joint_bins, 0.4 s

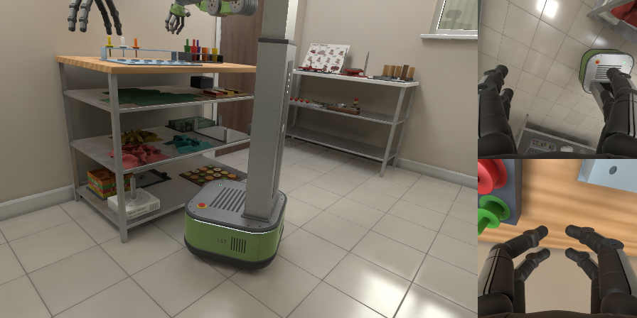R joints 27 9 67 43 142 123 36, 596 -439 1034, 33 -9 -94, 24 97 -1, 22, tips 18 -20 147, 18 19 146, -18 19 147, -18 -19 147. L joints 51 -22 88 50 112 157 151, 333 504 987, 0 0 -100, 0 -100 0, 126, tips 18 74 147, 18 -74 147, -18 -74 147, -18 74 147. Torso joints 741. Base. Camera -342 1299 962, 25 -91 -34, -95 -29 7

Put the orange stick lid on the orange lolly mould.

88 117 128 142 112 131 162 46 128 128 128 128 128 128 128 128 128 128 128 128 128 128 128 128 128 128 128 255 128 128 128 128 128 128 128 128 128 128 128 128 128 128 128 128
